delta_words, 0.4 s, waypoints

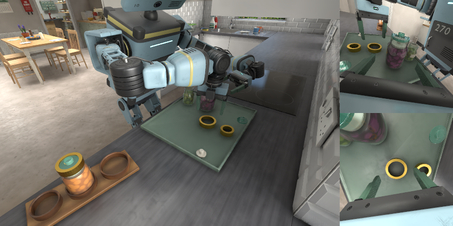R 163 387 580, 1 100 5, 91 1 -42, 90. L 275 369 758, -88 27 -39, -41 -1 91, 110. Base. Camera 1381, -1 57 82, 100 2 0

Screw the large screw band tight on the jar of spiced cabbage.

R left 1 down 13 near 4 tipnear 2 ccw 2 tipleft 1 L near 1
